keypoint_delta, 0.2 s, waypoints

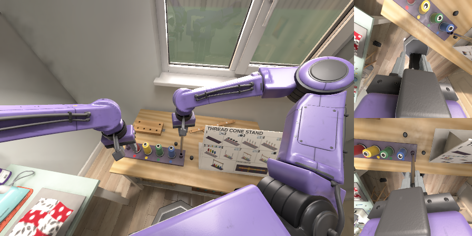R 27 484 324, 0 100 0, 99 0 11, 13. L -194 440 214, 0 100 0, 97 0 23, 40. Base. Camera 782, 0 76 65, 100 0 0

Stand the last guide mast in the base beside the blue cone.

R499516499513500502487500499 L500500500
